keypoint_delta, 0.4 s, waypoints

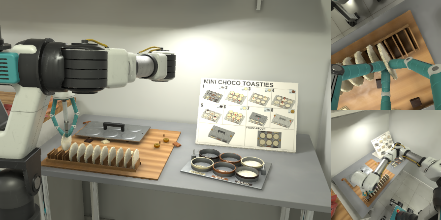R -369 541 1290, 0 100 0, -31 0 95, 2, tips 0 -5 199, 9 6 200, -5 3 199. Base. Camera 1421, 0 32 95, 100 -1 0

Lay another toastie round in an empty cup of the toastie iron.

R567445498520497493511500478t500506498i491494497m506498497 B500500500
